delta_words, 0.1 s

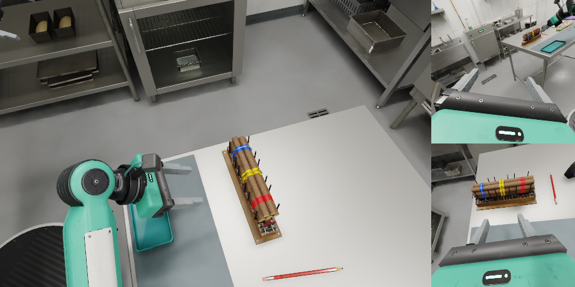R -66 534 239, 71 65 27, 35 0 -94, 65. L -547 442 708, 95 25 -18, -27 41 -87, 110. Camera 1518, -2 84 54, 100 3 0

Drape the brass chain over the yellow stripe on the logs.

R left 15 up 12 near 4 tipaway 0 L right 0
